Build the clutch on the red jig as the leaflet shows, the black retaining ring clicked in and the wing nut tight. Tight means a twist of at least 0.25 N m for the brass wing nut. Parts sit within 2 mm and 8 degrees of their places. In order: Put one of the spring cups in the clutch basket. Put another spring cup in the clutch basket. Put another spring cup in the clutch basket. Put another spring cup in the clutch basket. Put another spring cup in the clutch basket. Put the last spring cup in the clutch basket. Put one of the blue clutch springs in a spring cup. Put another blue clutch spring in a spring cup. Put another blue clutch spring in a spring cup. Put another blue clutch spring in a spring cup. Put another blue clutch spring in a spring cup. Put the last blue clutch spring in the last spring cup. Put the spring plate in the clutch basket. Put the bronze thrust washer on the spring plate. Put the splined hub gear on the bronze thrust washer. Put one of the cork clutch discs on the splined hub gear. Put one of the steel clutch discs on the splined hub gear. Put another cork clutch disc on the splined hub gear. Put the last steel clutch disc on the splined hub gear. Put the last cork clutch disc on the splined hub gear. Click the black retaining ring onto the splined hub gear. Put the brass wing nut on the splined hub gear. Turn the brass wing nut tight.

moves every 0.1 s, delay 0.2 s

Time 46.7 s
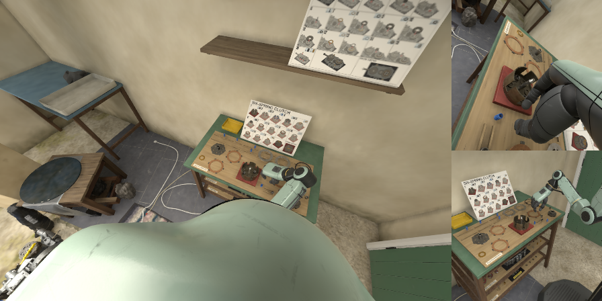C553 R563699340510598514425498566013t519532648i521575650m508553589r487548579e523665266

R519528486508487495500t500500501
R519527487507488495500i499504501r500500501
R515524490505491496500
R511519494504494498500
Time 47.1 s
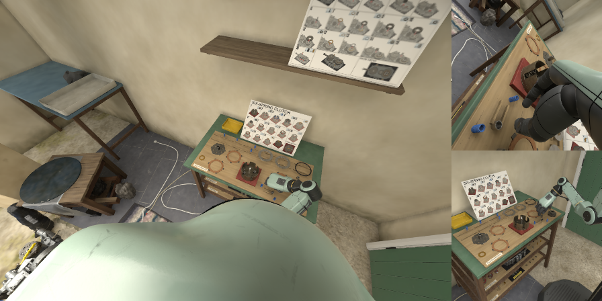C553 R571710334513595530413496549012t520534649i521578650m508553590r486548579e524665263

R506511498t500500499
hold
hold
hold
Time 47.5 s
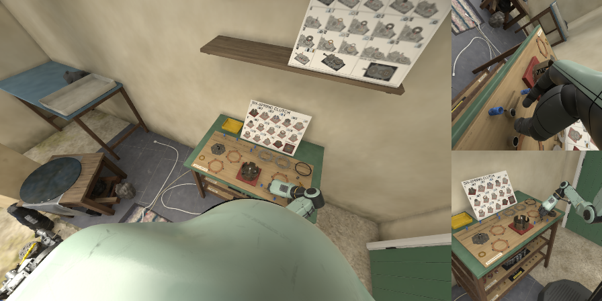C553 R575716331513593536409496542012t520534649i521578650m508553590r487548580e526665263

R500508502498499502500
R500514502497499505500
R501515502
R501514502499500502500
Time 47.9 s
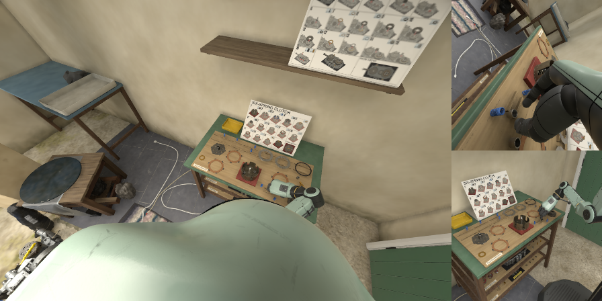C553 R574717331512593534409496541012t520534648i521578650m508553590r487548580e527665264

R501512501
R501509501
hold
hold
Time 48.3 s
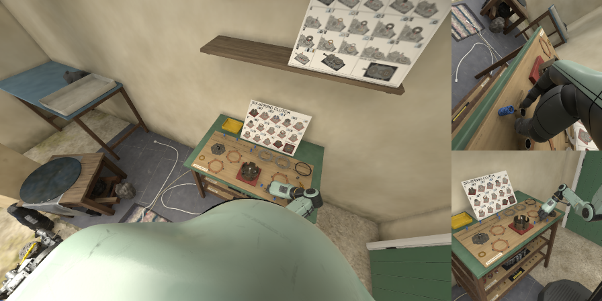C553 R574722331507594533409493541012t520534648i521578650m508553590r487548580e529664265

R501503502
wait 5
R501503501
hold
hold
hold
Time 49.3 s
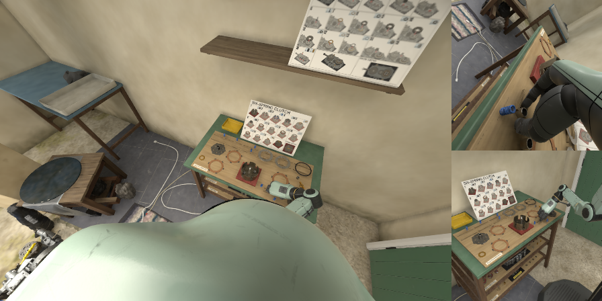C553 R574723331508594533409493541012t520534648i521578650m508553590r487548580e529664265

hold
Rt500502500i500496500
R501502502t500504500i501495500
Ri501495500
Rt500503500i501495500
Rt500503501i499500500
Rt499503500
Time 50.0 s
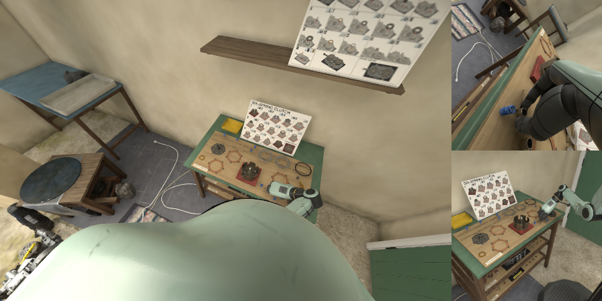C553 R574723331508594533409493541007t520537648i521574650m508553590r487548580e529664265

Rt500504500
Rt500501499i501497499
Rt500504499i501493498m500500498r500500498
Rt500505499i501492498m500499496r500500496
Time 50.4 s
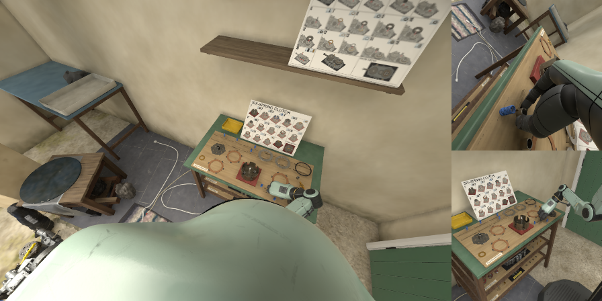C553 R574723331508594533409493541004t520540649i521575651m508553590r487548580e529664265

Rt500505499
Rm500500496r500500496
Rm500500496r500500497
Rm500500496r500500497
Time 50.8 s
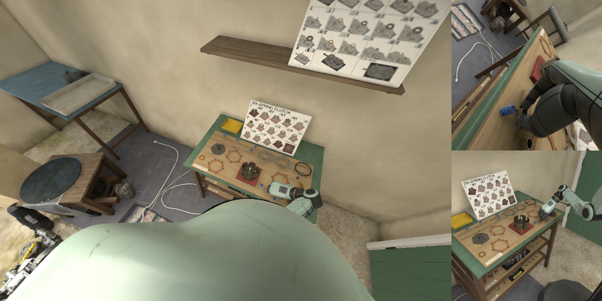C553 R574723331508594533409493541002t520541649i521573650m508552586r487548576e529664265

R501500502m500500496r500501497
R500495503499499500500
R498490505500498500500m500501497r500501498
R496486508500497500500
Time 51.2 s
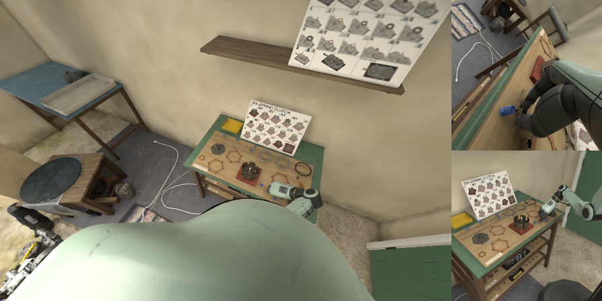C553 R574723331508594533409493541003t520541649i521572650m508552582r487549572e529664265

R491485511500494500500t500503499r500501499
R487485517500490500500i500499500
R487489517500490501500t499498501i499503501m500499511r500499509
R494496510t499496501i499505501
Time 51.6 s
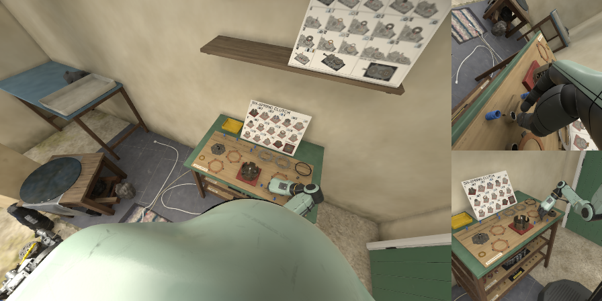C553 R572716333506594533407494536000t520545647i522567649m508553579r487550571e529664266

Rt500501500i500499500m500500507r500499506
R501503501500500500500t500500501i500500501m499500502r500500502
Ri500501500
Rt500504499i500498499m500500499r500500499
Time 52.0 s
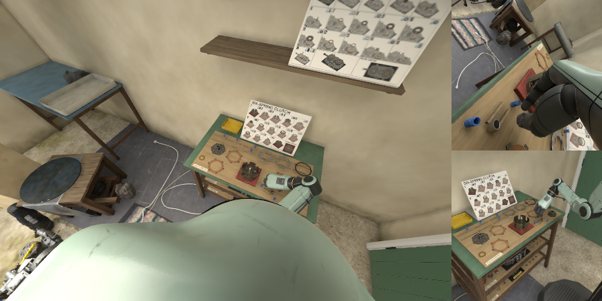C553 R568712337503594533404493527000t519543648i522570649m508552589r487549579e530663269

R499502502t500499500i500501500m500500501r500500501
R502502500500502500500t500494500i499505501r500500501
R507502496500505500500t500489501i499509501m500500501
R510504493500508500500t500491500i499508500
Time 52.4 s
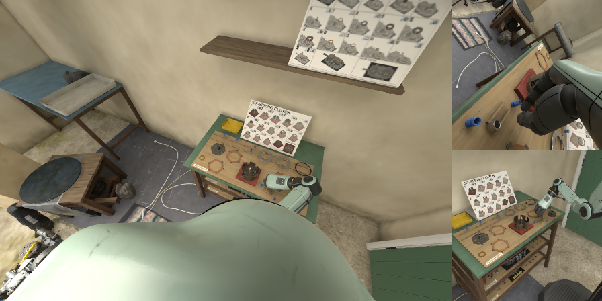C553 R567712337503594533404494527000t519546648i522568649m508552589r487549579e530663269

R512508492500509500500
R511511493500508500500
R508512495499507500500
R505509498
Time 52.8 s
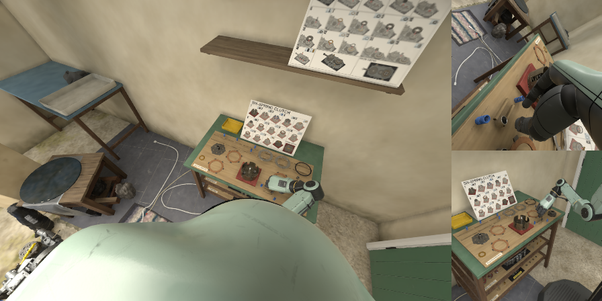C553 R571713334507594533407494537010t519535649i521577650m508552590r487549580e528664266

R503504500500501500500
hold
hold
R501503502
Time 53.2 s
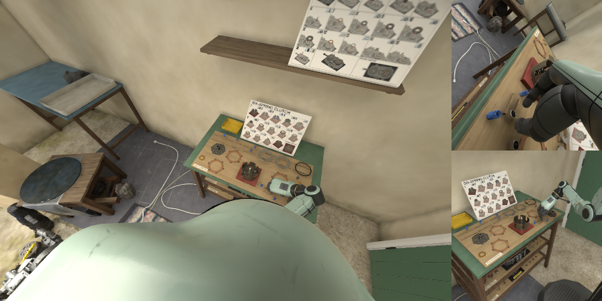C553 R574716332508594532410493543011t519535648i521578650m508552590r487549580e528665265

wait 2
R500508502
R500514502
R500516502
R501514502
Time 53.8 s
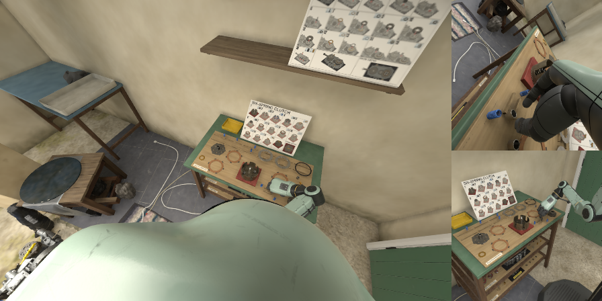C553 R574717332509594532410494543011t519535648i521578650m508552590r487549580e528665265

R501512501
R501509501
R501506502
R501504502
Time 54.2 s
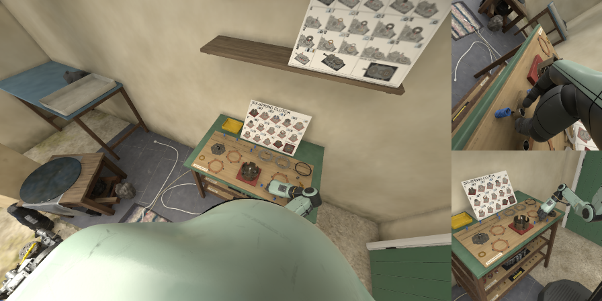C553 R573722332508594532410493543011t519535648i521578650m508552590r487549580e528665265

hold
hold
Rt500503500i500498500
Rt500505500i500497500
hold
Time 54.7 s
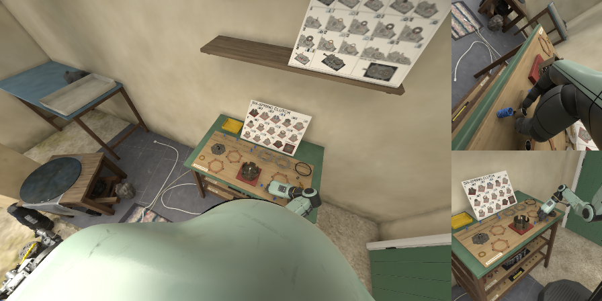C553 R573723332508594532410493543011t519535648i521578650m508552590r487549580e528665265

Rt500504500i500496500
Rt500498500i500496500
Ri500495500
Ri501494500
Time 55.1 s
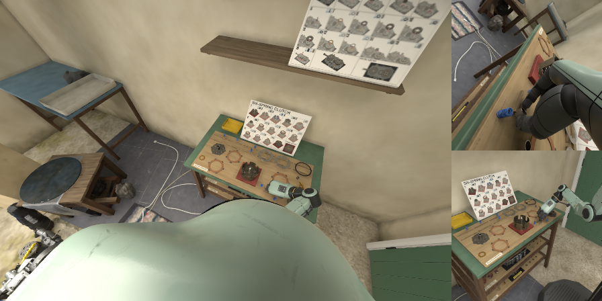C553 R573723332508594532410493543007t519538649i521576650m508552590r487549580e528665265

Ri501493499
Rt501502500i501495499
Rt501506499i501493498m500500497r500500498
Rt501507499i501493498m500499496r500500496
hold
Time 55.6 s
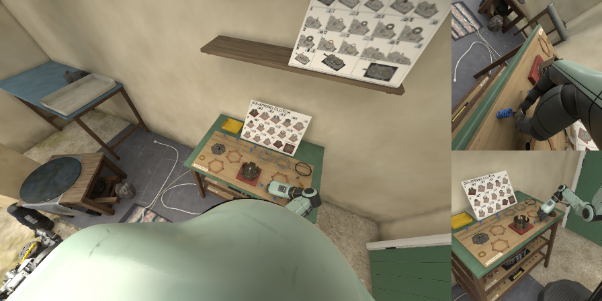C553 R573722332508594532410493543007t519537649i521573651m508552590r487549580e528665265

Rm500500496r500500496
Ri501493498m500500496r500500497
Rm500500496r500500497
Rm500500496r500501497
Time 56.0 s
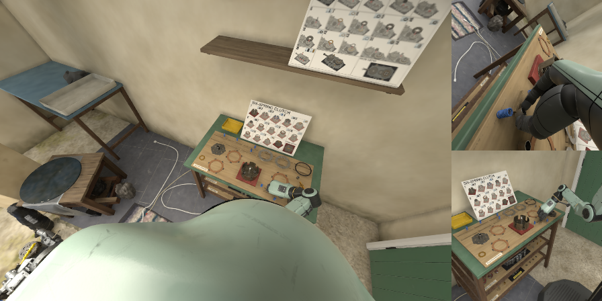C553 R573723332508594532410493543004t520539649i521572650m508552585r487549576e528665265

R502502502
R501498503
R500492504i501495499m500501499r500501499
R498486504500498500500t500503499i501497499m500501500
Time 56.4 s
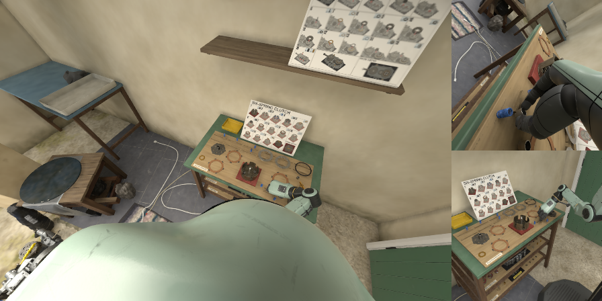C553 R573722332508594532410493543004t520539649i521571650m508552580r487550572e528665265

R494484508500496500500t500501500m500501501r500500501
R490484513500493500500i499500500m500500502
R491488513500492500500t499499501i499502501m500499510r500498509
R496496508t499502501i499501501
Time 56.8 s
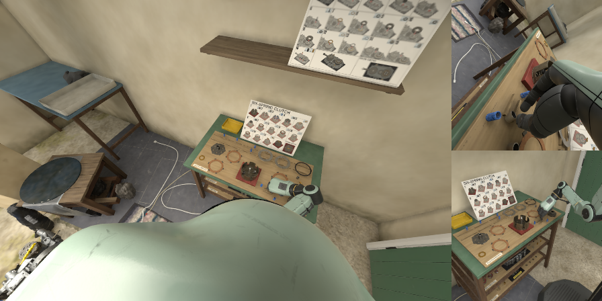C553 R572716333508594532409494541000t520542648i522567649m508553580r487550571e527664265

Rt500502500m500500505r500499505
Rt500501500i500501500m500501501r500500501
R501502500500501500500t500497500i500503500
R505503496500506500500t500493500i499507500
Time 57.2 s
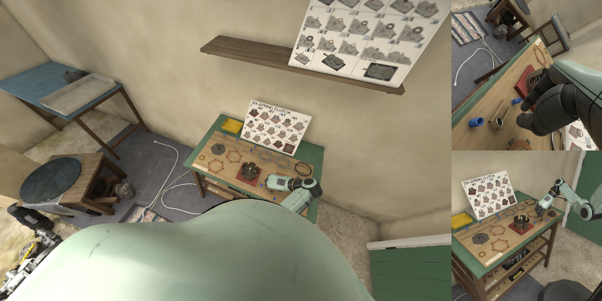C553 R569712336506594533406494534000t519543649i522569650m508552589r487548579e529664267

R510507492500511500500t500491500i499509500
R511511490500511500500
R510512492500509500500
R505509497
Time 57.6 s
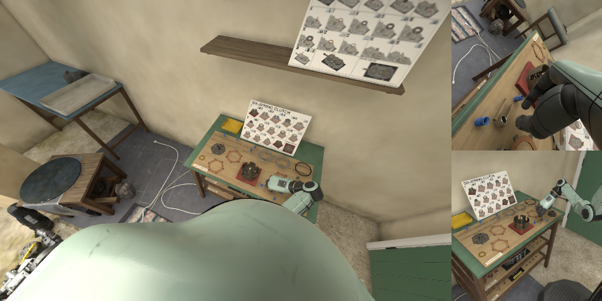C553 R571713334508594532409494542007t519538649i521575650m508553589r487548579e527665265

R502505501
hold
hold
hold
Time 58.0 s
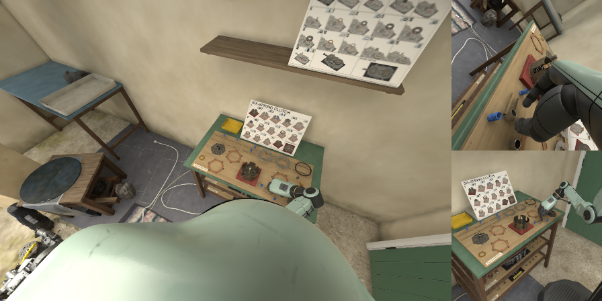C553 R574716331511594532413494549012t519534649i521578650m508553589r487548579e525665263

hold
hold
R500509501501497498500
R499515501502494496500
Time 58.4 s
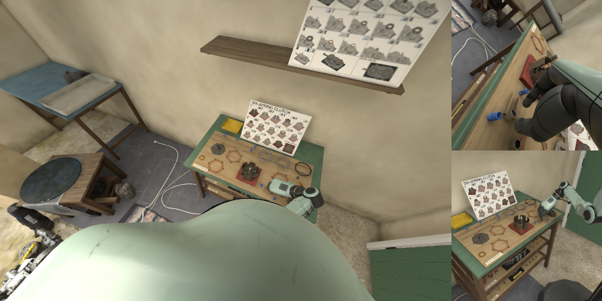C553 R574716331511594531413494549012t519534649i521578650m508553589r487548579e525665263

R499516501502495497500
R500514501501497498500
R500512501
R501510501
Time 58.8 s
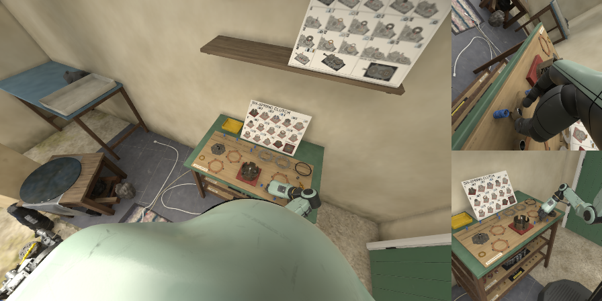C553 R573720331513593535410496543012t519534649i521578650m508553589r487548579e525665263

R501507502
hold
hold
R502502501t500502500i499500500
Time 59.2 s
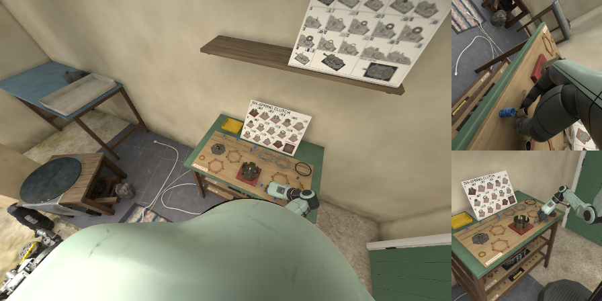C553 R573723331513593535409497542012t519534649i521578650m508553589r487548579e525665263

Rt500501500i499501500
R503503501t501509498i501493498m500500499r500500499
R504503500t502519494i503482494m500500496r500500497
R505502500t503529490i505473490r500500496
R504502500t502523491m500500496
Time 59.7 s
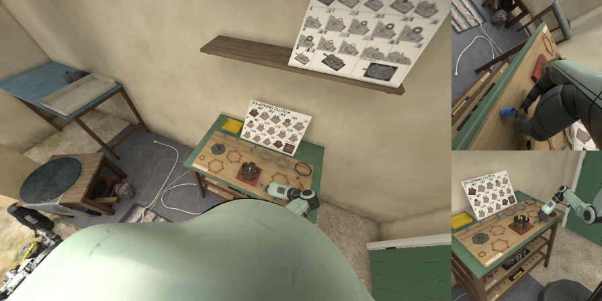C553 R574723331513593535409497542009t520537648i521577649m508553589r487548579e525665263

R504502500t501516495i503482494m500500496r500500497
R505503500t501516494i502481493m500500496r500500497
R506503500t502515494i502480493m500500496r500500497
R506503499t501512495i502483494m500500496r500501497
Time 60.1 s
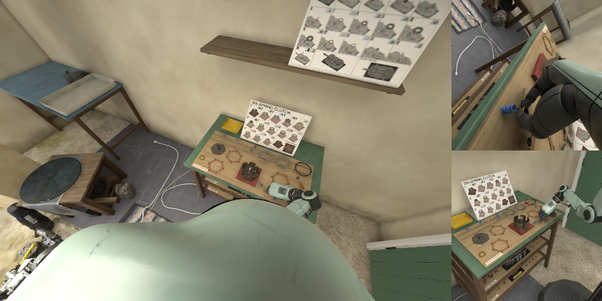C553 R575723330513593535409497542000t520544647i522574649m508553584r487548575e526665263

Rt502510497i502487496r500501497
Rt502509497i501491497m500500497r500501497
R500502502t502507498i501493498m500501497r500501497
Rt502506498i501494498
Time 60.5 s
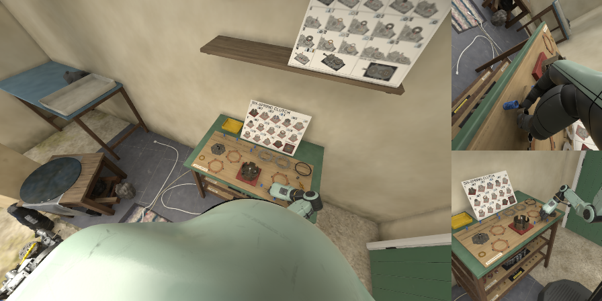C553 R576723330513593535409497542001t519542647i521572648m508553579r487549571e526665263

Rt502505499i501495499r500502499
Rt501504499i500497499r499502499
hold
Ri500497499
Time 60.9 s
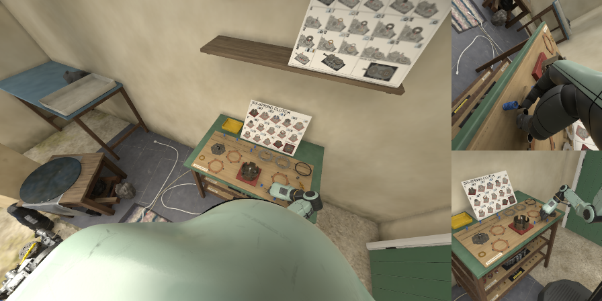C553 R576723330513593535409497542003t520541647i521572648m508554576r487550568e527665263

Rt500503500i500497500
hold
R501502502t500502500m500500501r500499501
R500498503t501504499
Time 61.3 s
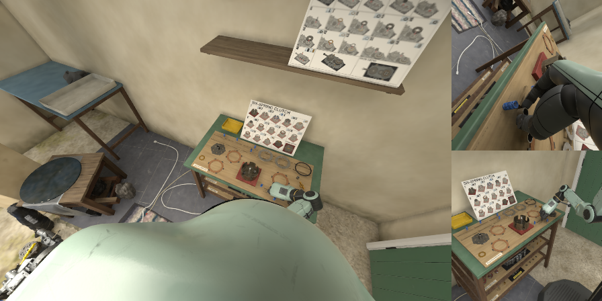C553 R576723330513593535409497542003t520541647i521573649m508554576r486552567e527665263

R498493504501499500500
R495488506501497500500m500500501r501500501
R492485510500495501500t500502500i500498500m500499502r501499502
R488484516500491500500t500501500m500499503r500499503
